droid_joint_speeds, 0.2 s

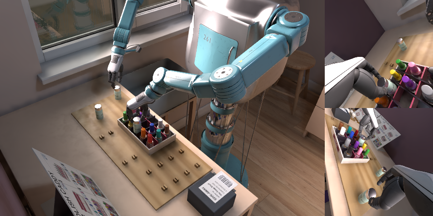R joints 28 82 -62 113 53 -20 17, 380 -353 100, 4 2 -100, 87 49 5, 26, tips 15 18 124, 15 75 125, 6 44 74. L joints 78 5 -109 89 32 -60 86, 459 -76 110, 3 -2 -100, -92 38 -3, 15, tips 15 -25 125, 15 -66 126, 6 -44 63. Torso joints 396. Base. Camera 947 677 922, -49 -59 -64, -78 63 1

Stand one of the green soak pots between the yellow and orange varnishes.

[0.00, 0.00, 0.00, 0.00, 0.00, 0.00, 0.00, 0.73, 0.000, 0.000, 0.000, 0.000, 0.000, 0.000, 0.000, 0.000, 0.000, -0.16, -0.08, -0.12, -0.25, -0.15, 0.18, 0.07, 1.00, 0.000, 0.000, 0.000, 0.000, 0.000, 0.000, 0.000, 0.000, 0.000, 0.001, 0.000, 0.000, 0.00]
